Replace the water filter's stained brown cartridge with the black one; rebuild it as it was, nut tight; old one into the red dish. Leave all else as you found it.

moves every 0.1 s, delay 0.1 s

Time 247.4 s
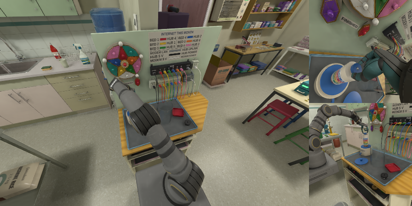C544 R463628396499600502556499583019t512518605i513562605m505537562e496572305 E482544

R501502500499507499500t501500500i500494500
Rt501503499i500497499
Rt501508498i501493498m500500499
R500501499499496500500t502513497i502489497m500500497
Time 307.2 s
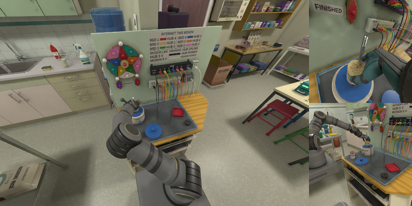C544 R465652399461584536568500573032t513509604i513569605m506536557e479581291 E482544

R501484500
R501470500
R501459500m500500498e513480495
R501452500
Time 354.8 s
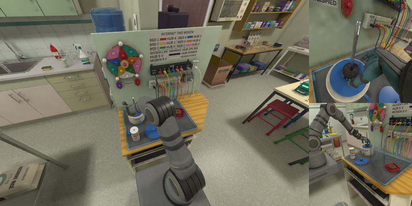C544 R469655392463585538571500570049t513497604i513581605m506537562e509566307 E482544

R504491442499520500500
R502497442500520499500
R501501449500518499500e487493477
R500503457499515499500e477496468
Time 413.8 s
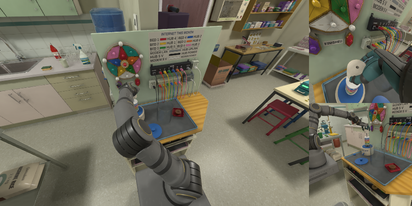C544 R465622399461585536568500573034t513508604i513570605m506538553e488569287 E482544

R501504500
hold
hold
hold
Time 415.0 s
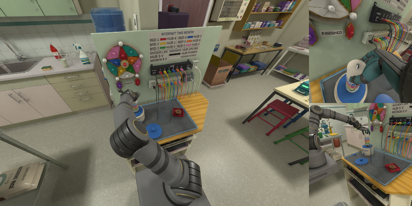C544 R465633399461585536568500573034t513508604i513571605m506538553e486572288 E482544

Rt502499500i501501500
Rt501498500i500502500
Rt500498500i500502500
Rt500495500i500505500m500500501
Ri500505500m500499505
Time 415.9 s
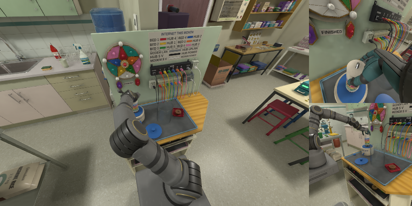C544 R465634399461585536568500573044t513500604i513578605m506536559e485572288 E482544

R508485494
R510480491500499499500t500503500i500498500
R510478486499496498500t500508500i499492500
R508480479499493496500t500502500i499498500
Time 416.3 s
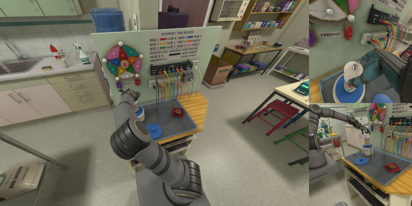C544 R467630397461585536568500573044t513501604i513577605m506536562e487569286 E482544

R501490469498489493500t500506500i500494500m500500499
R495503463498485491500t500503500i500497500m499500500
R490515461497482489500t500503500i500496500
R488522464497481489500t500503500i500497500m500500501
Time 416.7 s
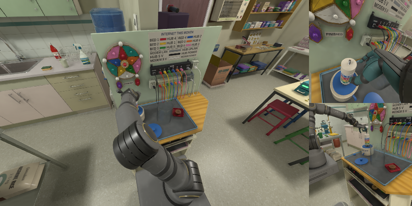C544 R468626387463588530559497581034t513507605i513571606m505536562e493563279 E482544

R487526469497481489500t500502500
R487529473497481489500t501506500i501493500m500500499
R488531476497481489500t501500500i500499500m500501500
R489532478496481488500t500501500i500501500
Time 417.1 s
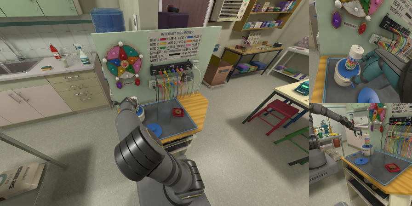C544 R463634375470593519538493592029t513510605i513567606m505536562e495561274 E482544

R490533481497481488500t500499500m500500501
R490535483497481489500
R491537484497481489500
R491539485496481489500
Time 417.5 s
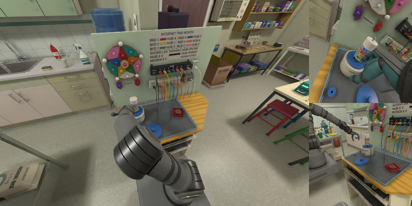C544 R459648367482598509512493599029t513511605i513567606m505537563e493562276 E482544

R492543486497480489500
R493547488497481489500
R494553490497482490500
R495555493497485492500
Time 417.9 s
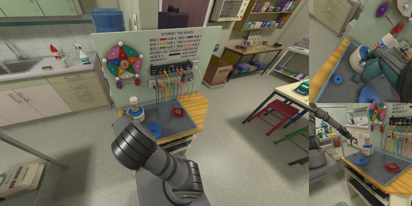C544 R456664362494600502487497599029t513511605i513567606m505537563e488567282 E482544

R497549495498491495500
R499538497
R501522499500499500500
R501510500
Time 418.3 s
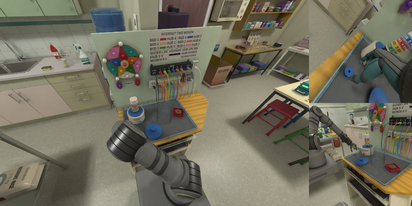C544 R455679360501600500477501597029t513511605i513567606m505537563e483574286 E482544

R501502501
hold
hold
R500505500t500501500
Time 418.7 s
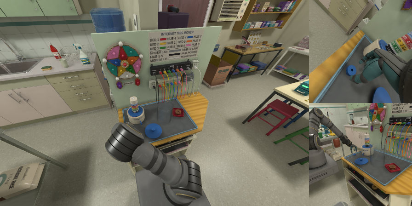C544 R455682360500600500477500597029t513511605i513567606m505537563e482576287 E482544

R500511499
R499515499
R500514499t500503500i500497500
R500513500t500505500i500495500
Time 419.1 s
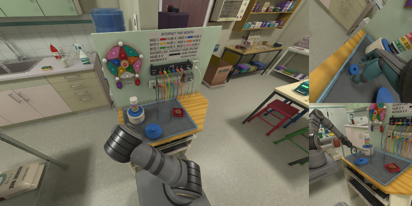C544 R455685359500600500477500597028t513511605i513567606m505537563e480578287 E482544

R501511500i500495500
R501507501t500504500i500494500
R501503501t500504500i500494500
Rt500504500i500494500
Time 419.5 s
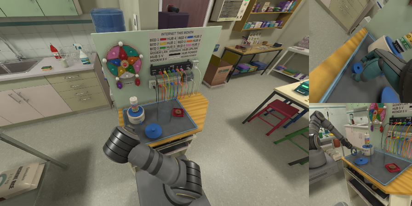C544 R455689359500600500477500597020t513516605i513561606m505536563e478581287 E482544

Rt500504500i500494500
Rt499502499i500496499
Rt500507499i501492498m500500498
Rt501512497i502489496m500500497
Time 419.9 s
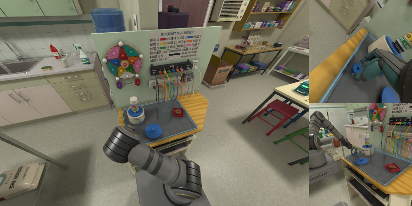C544 R455689359500600500477500597017t513517605i513557606m505536563e478581287 E482544

Rt501513497i501489497
Rt501514497i501488497m500500497
hold
Rm500500497
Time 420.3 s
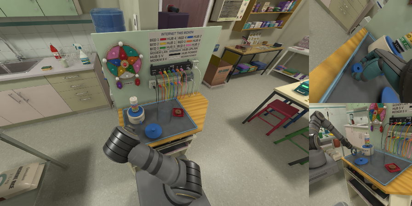C544 R455689359500600500477500597016t513519604i513557605m505537559e478581287 E482544

hold
hold
R501494500m500500497
R501486501500499500500
R501470503500494500500
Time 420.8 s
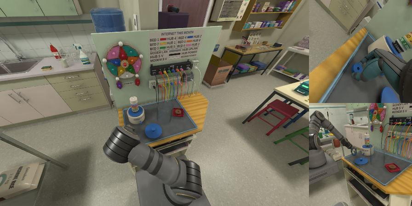C544 R455688359500600500477500597016t513519604i513557605m505537555e478581287 E482544

R501458506500488500500m500501498
R503451509499482500500
R504452512499480500500
R504455515500479500500
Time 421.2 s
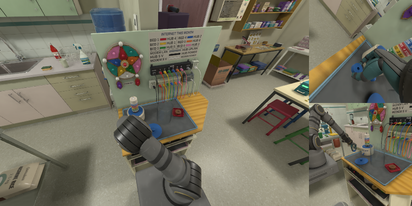C544 R455675361500600499463501593016t513519604i513557605m505538553e488570290 E482544

R504457517500479500500
R504459518500478500500
R504460519500478501500
R504461519500478501500
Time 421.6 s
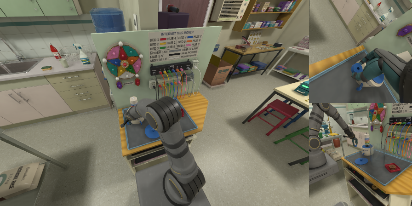C544 R457658367501600500437501578016t513519604i513557605m505538553e515561304 E482544

R504462520500478501500
R504463521499478501500
R504464521499478501500
R504464522499478501500
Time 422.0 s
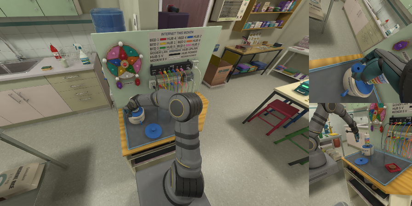C544 R458645374501600500419501559016t513519604i513557605m505538553e532565312 E482544

R505464523500478501500
R506464525500478501500
R506463527500478501500
R506460530500478500500
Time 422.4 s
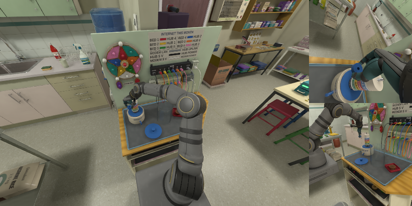C544 R460633383500600500406500535016t513519604i513557605m505538553e538573320 E482544

R507459534500479500500
R508463536500483500500
R508470536499489500500
R507486528
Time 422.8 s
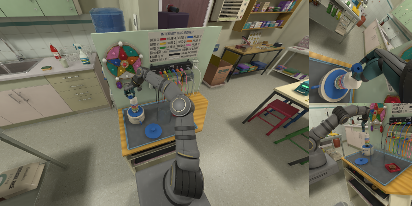C544 R462621393500600500401500515016t513519604i513557605m505538553e533581326 E482544

R505500519
R504510510
R502513505
R501511501
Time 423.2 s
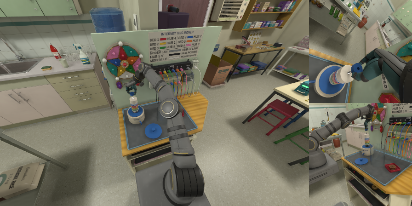C544 R464621399500600499401500513016t513519604i513557605m505538553e523590330 E482544

R501507500
R501503500
R501502500
hold
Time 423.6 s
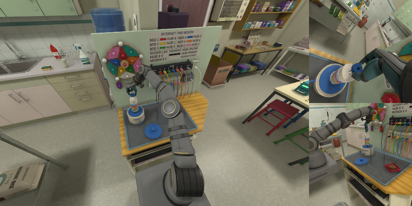C544 R464623399500600499401500513016t513519604i513557605m505538553e525589330 E482544

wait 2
R500500500
R500501500
R500502500
R500503500
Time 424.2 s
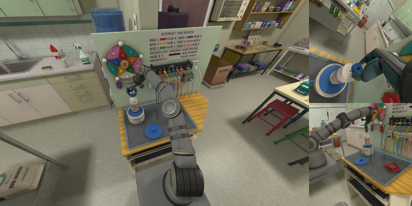C544 R464624399500600499401500513016t513519604i513557605m505538553e525589330 E482544

R500503500
R500503500
R501504500
R501505500
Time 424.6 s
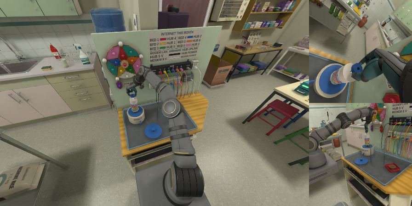C544 R464625399500600499401500513016t513519604i513557605m505538553e525590331 E482544

R501504500
hold
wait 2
R500501500
R500502500
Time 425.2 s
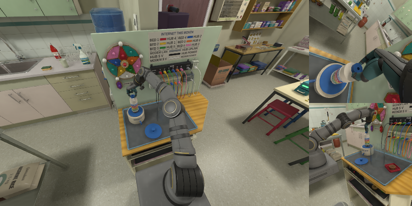C544 R464627399500600499401500513016t513519604i513557605m505538553e526590331 E482544

R501504500
R501504500
R501504500
R500504500
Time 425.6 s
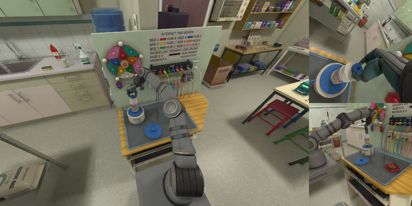C544 R464628399500600500401500513016t513519604i513557605m505538553e527590331 E482544

R500504500
hold
R500500500
hold
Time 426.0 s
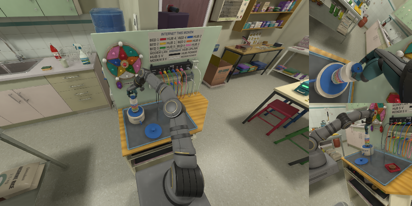C544 R464629399500600499401500513016t513519604i513557605m505538553e527590331 E482544

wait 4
R501500500500503500500
R502501500501517501500
R504503499501533502500
R506502499501548503500
R505497501500559503500
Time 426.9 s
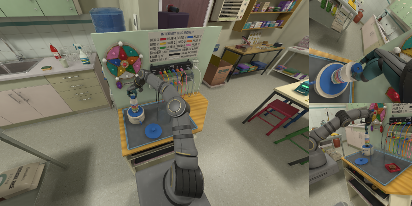C544 R464629399499600500404499529016t513519604i513557605m505538553e532584328 E482544

R503493503501566503500
R501491503502569502500t501510498i502485496
R500491503503570502500
R499494500502571501500
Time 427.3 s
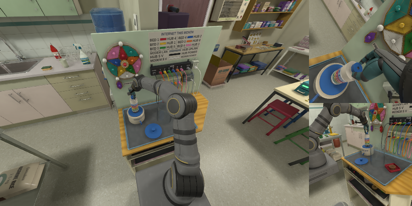C544 R465629400498600502449498586016t513520604i513558606m505538553e525567315 E482544

R498497498501571500500t500509498i501491498
R499499496500569499500t500503499i500498499
R499501496498564500500t501500500i500501500
R500501497498529500500t501499500i500501500e482523512
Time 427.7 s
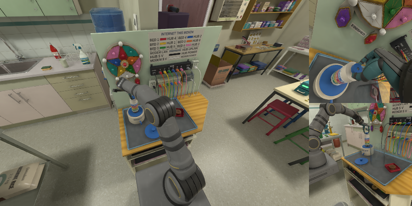C544 R464628399500600503530497595017t512519605i513558606m505538553e506570310 E482544

R501501499498485500500t501498500i500501500
R502499500500448499500t501497500i500501500
R502497499502433498500t500494500i500506499m500500502
R501495501503430499500i501508499m500500505
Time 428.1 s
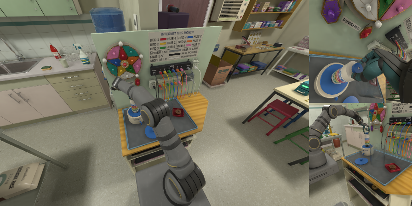C544 R464629399500600501523499597021t513517604i512562606m505538553e510568310 E482544

R501493504503430500500i501506499m500498506
R503494506502431502500i500501500m500499506
R505496505501431503500m500500505
R505500502499432502500t500506500i500495500
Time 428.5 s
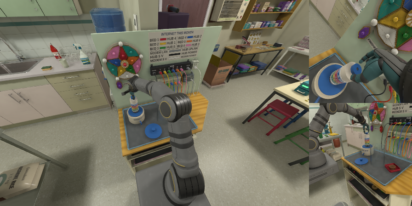C544 R464628400500600504452497588027t513512604i513568605m505536559e523566313 E482544

R504504500498433500500i500495500
R502508498497451499500i500495500
R499507499497492499500t500504500i500496500e500515509
R498501499498534500500t500504500i500496500
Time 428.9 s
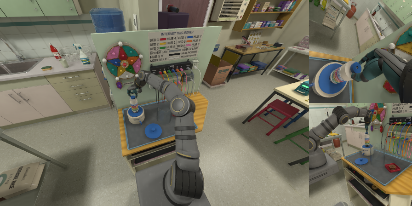C544 R465629399498600501403498526020t513518605i513563605m505537562e532584328 E482544

R500494500500561502500t500504500i500501500
R503492501501570504500t500503500i500498500
R501492502502571504500t502507498i501493499m500500498
R499492502503570502500t502511497i501488498m500500497
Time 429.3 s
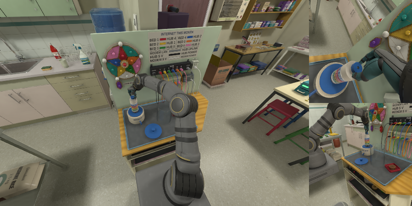C544 R465629400498600501440498580017t512520605i513561605m505537562e525568315 E482544

R497494500503571500500
R497497497502572499500t501508498i500494498
R497500497500570500500t501503500i500499500m500500501
R498501497499564500500t501500500i500502500m500500502
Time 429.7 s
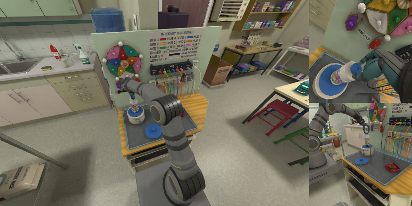C544 R465628399500600503510497599016t510520604i513558605m505537559e511567310 E482544

R499501498498529500500t502498500i501502500
R499501500499485500500t502497500i501502500
R502499501500449499500t501497500i501501500e538466489
R502497500503433499500t500494500i500504500
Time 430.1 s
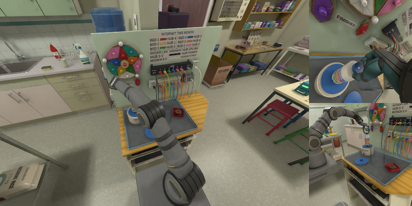C544 R464629399500600501550499587019t512518604i513563605m505537561e502575312 E482544

R502494501503430499500t500495500m500500501
R500491504503430500500t501496500
R503493506502431501500
R507498504501431503500
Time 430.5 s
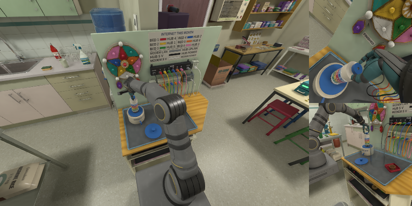C544 R464628399501600503471497596026t512513604i513566605m505537562e518566311 E482544

R508501502500433503500t500506500i499495500
R503502500499436501500t500506500
R497503499498443497500i500495500
R496504499498461497500t500504500i501500500
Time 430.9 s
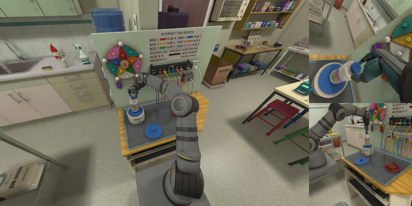C544 R465628400498600502407497537020t513517604i512563605m505537562e532583327 E482544

Rt500504500i500501500
R501501499499494500500t500501500i500498500
Rt500504499i500493499m500500499
Rt501508498i501489498m500500497
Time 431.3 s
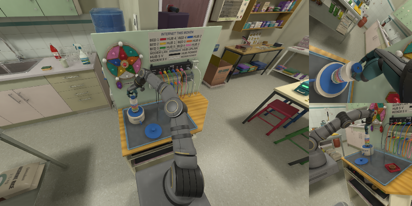C544 R464629399500600500401500512018t513519604i513561605m505537562e528589330 E482544

R500500500500504500500t501509498i501490498
R502501500500520500500t500510498i501490498m500500497
R504503499500538501500t500510498i501490498m500500497e526463480
R505501500500554503500t501511498e517450468
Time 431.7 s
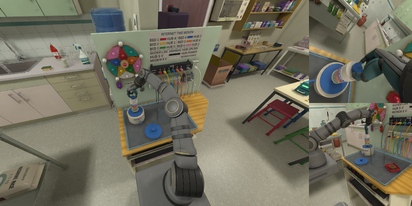C544 R464629399500600500402500519016t513519604i513559605m505537559e529587329 E482544

R504496502501563504500t502511498i501489498m500500497e493447459
R502493503501568504500i501487497e465452454
R500491503502570502500m500500498e448466457
R498492502502570501500t500510498m500500498e442484468
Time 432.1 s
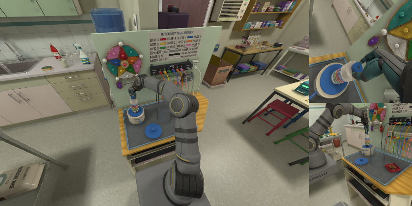C544 R465629400498600501446498584015t514520604i513559605m505537555e524567314 E482544

R498496500502571500500e442502482
R498499498502571500500t500507499i501494499e445519497
R499501497500569499500t501501500i501500500m500500501
R500502496498556500500t502500500i500501500
